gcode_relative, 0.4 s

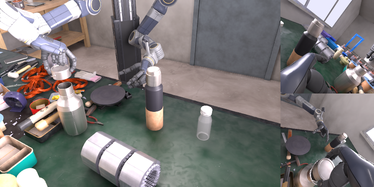R 526 -357 285, -1 0 -100, 1 100 0, 60, tips 15 8 125, 24 83 126, 7 83 125, -10 43 56, -22 41 51. L 459 -116 165, 15 -95 -27, -99 -15 -1, 96, tips 15 12 123, 23 -106 124, 7 -106 125, -10 -41 66, -22 -39 59. Camera 1317 -234 646, -82 17 -55, 24 97 -5

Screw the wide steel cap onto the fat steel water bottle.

T1 G91 G1 X0.0 Y-0.6 Z-0.5 A-0.3 B-0.2 C0.1 S44.9
T1 M100 (thumb) -0.5 -3.1 0.7
T1 M100 (middle) -1.1 1.1 1.0
T2 G91 G1 X31.8 Y-85.5 Z-7.2 A-3.1 B0.0 C0.7 S96.0
